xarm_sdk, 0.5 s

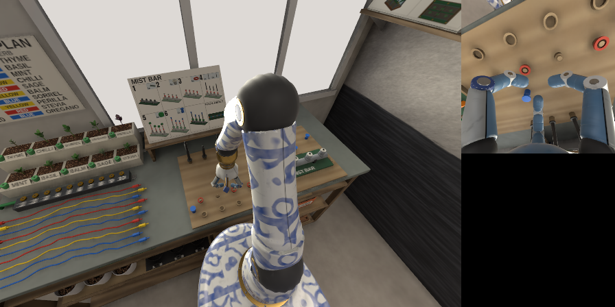R 417 -5 835, 5 -1 -100, 77 63 3, 35, tips 0 -25 132, 22 13 132, -22 13 133. Base. Camera 14 124 1515, 62 -22 -75, -34 -94 0
arm.set_servo_cartesian([417.2, -4.6, 834.5, 178.3, 2.3, 129.3])
arm.set_gripper_position(210)
arm.move_thumb(0.0, -25.2, 132.3)
arm.move_index(22.2, 13.0, 132.5)
arm.move_middle(-22.3, 13.0, 132.5)
base.move(0.0, 0.0, 0.0)

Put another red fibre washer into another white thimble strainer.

arm.set_servo_cartesian([410.1, 107.9, 817.4, 179.1, 0.1, 121.1])
arm.set_gripper_position(211)
arm.move_thumb(0.0, -24.7, 132.3)
arm.move_index(22.2, 13.1, 132.4)
arm.move_middle(-22.0, 12.6, 132.4)
base.move(0.1, 0.1, 0.0)
